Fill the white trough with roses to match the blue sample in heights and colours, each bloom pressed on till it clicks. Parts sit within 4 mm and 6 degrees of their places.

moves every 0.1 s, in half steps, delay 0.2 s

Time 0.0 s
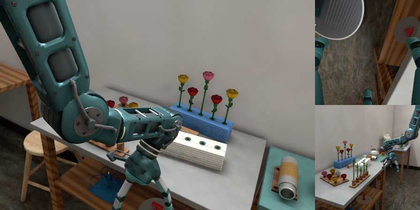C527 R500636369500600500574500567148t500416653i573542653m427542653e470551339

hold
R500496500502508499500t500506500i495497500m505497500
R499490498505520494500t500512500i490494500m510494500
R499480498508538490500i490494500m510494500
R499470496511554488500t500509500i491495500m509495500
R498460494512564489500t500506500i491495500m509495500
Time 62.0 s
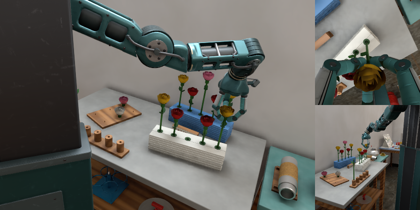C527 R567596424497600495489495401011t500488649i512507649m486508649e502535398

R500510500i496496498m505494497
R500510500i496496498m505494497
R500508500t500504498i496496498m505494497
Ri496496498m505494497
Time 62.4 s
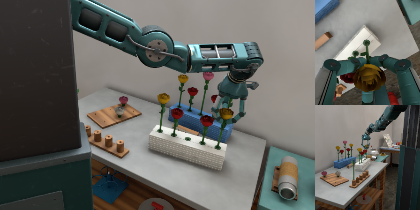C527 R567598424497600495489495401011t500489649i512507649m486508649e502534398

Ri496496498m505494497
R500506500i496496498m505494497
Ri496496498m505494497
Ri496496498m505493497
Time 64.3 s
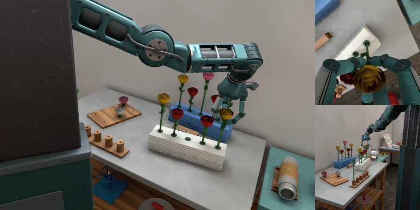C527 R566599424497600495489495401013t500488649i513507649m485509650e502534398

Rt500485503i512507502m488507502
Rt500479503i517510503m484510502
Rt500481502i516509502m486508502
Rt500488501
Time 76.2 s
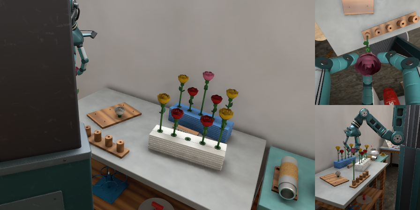C527 R430577455500600500518500402037t500473651i524514652m478513652e424555383

R499520498t500525487m530481480
R499516498m530481480
R500512500m530481480
R500514500i469481481m530481481
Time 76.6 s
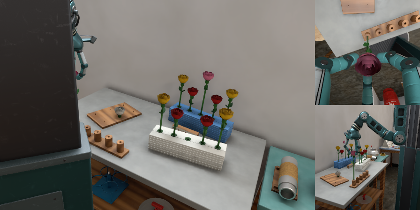C527 R429581455500600500518500402036t500474651i524514651m478513651e423554380

R500518500t500525488m530481481
R500518500m530481481
R500518500m530481480
R500520500i469481481m529481481
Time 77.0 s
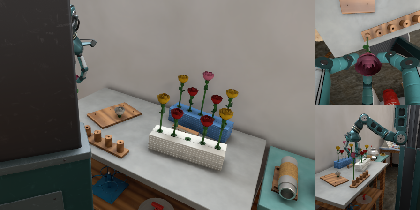C527 R429584455500600500518500402036t500474651i524514651m478512651e423554379

R499524498i470482481m529481481
R499528498
R499528498
R501526497
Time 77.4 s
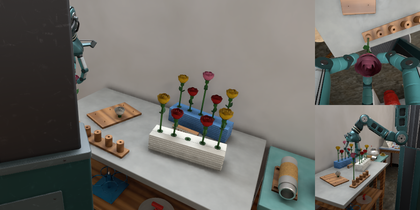C527 R429585455500600502518502402035t500474651i524514650m479512650e423554378

hold
hold
R499502496
R499476496t500520491i475485487m525485486
R499442503t500517493i478487490m522487489
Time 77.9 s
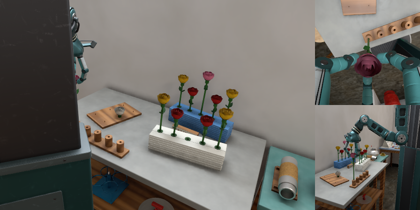C527 R429585455500600502518501402036t500474651i524514650m479512650e423554378

R506416501t500515494i481489491m519489490
R526426492500502500500t500513495i483490493m517490492
R550450485t500512496i484491494m516491493
R579476480497504499500t500511496i485491494m515491493
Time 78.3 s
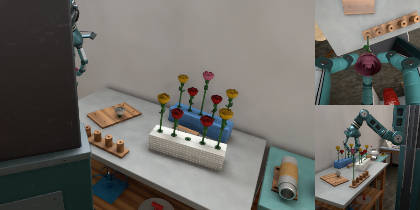C527 R430573455500600500518500402037t500473651i524514651m478513651e424555386

R600490476497506499500i486492494m514492494
R608496474497508499500t500510496
R610496473499508498500m513492494
R607496473499508498500i487492495
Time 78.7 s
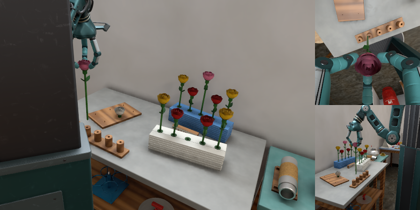C527 R447568450500600499514500401037t500473652i525514651m478513651e428554391

R607494473499508498500
R609494472502510499500
R609494472502510499500t500509497i487493495m512493495
R610496469500508500500
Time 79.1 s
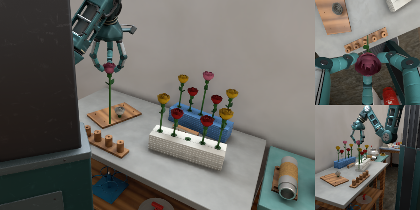C527 R470567444500600499509499400038t500473652i525514651m478513651e437553395

R607498468
R606496467497504499500
R604496465497506499500
R606496464500510500500
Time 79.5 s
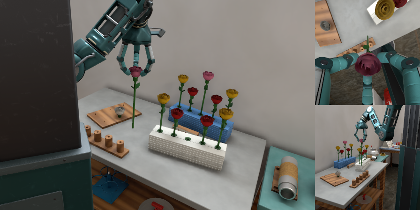C527 R493566438499600500504500400038t500473652i525514652m478513651e451549398

R606498464503512501500
R605496469503504501500
R602494476502492499500
R587490489501478497500
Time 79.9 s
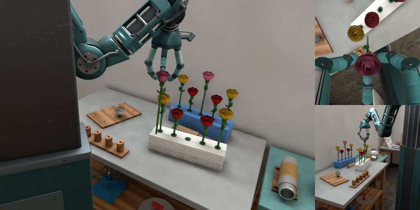C527 R516565430498600500497500400038t500473652i525514652m478513651e466543396

R567486503499468496500
R547488512499464496500
R533494514499466496500
R521506513501472497500
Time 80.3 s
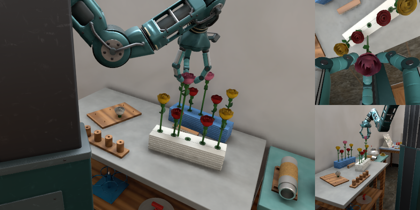C527 R533563428499600500515501401038t500473652i525514652m478513651e479533398

R514516510501482497500
R505516504500492500500
hold
R500502500
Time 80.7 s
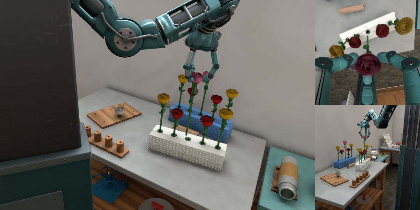C527 R537565430500600500532500405038t500473652i525514652m478513651e483530399

hold
hold
hold
R505502507
R508504512
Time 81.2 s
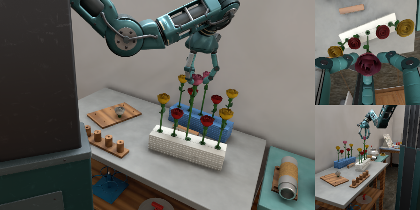C527 R538566430500600500532500405038t500473652i525514652m478513651e483530399

R509508513
R507512510
R503512505
R501510502499498498500
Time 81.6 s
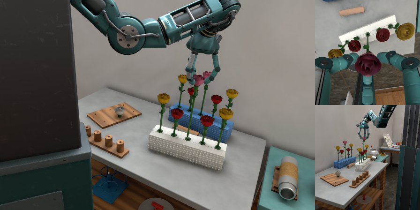C527 R539567433500600500532500405038t500473652i525514652m478513651e484528400

R500512500
R500518500500500500500
R499526498
R499532498
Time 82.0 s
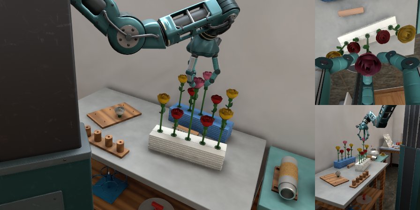C527 R540570433500600500532500405038t500473652i525514652m478513651e483529400

R500538500
R500538500
R500528500
R500516500
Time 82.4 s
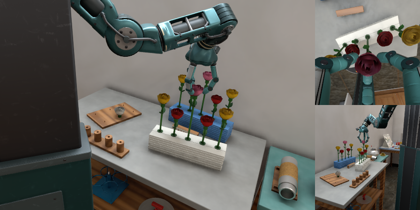C527 R540578433500600500532500405038t500473652i525514652m478513652e482530400

hold
R500502500
hold
hold
R500500500t500506498i490494496m509494496
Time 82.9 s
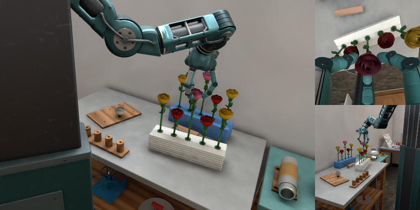C527 R540580433500600500532500405038t500473652i525514652m478513652e482530400

Rt500502499i497498499m503498499
R500498500t500499500i501500500m499500500
Rt500499500i501501500
R500496500t500498500i501501500m499501500
R498492501t500498500i502501500m498501500
R500474500t500494500i505503500m494504500
R496456501t500491500i508505500m491505500
R485448506m492505500
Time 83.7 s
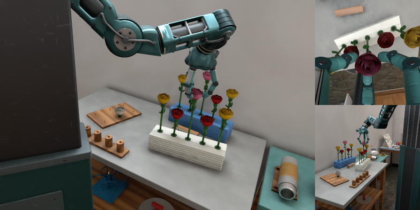C527 R539579433500600500532500405044t500469652i527516652m475514652e482530400

R467456515i504502500
R439482527498502501500
R414508537499504503500
R403530539500504500500
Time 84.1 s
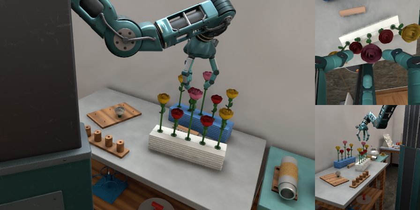C527 R535569435501600500532500405061t500461652i534520652m467519652e479533402

R413542535
R441548523
R471546510
R491532504
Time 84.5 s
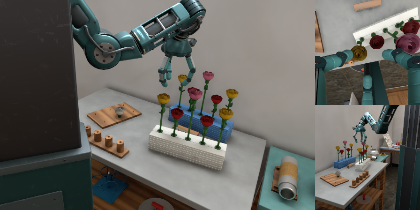C527 R516576443501600500530499405062t500461652i534520652m466519652e464543402

R498516501
hold
R500500500
hold
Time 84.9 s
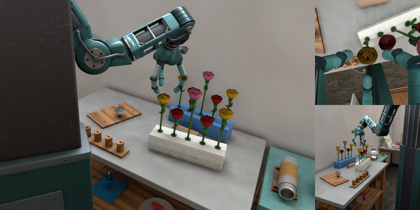C527 R514581444500600500530500405062t500461652i534520652m466519652e462544402

hold
R499514498t500502500i498499500m502499500
R498530497t500504500i496498500m504498500
R498538497
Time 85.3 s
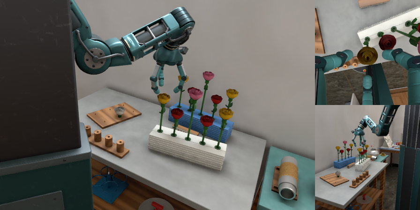C527 R514581444500600500530500405062t500461652i534520652m466519652e462544402

R499534498t500504501i497498501m504498501
R499526498t500504501i497498501m503498501
R499518498t500504500i496498500m504498500
R500508500t500506500i495497500m505497500
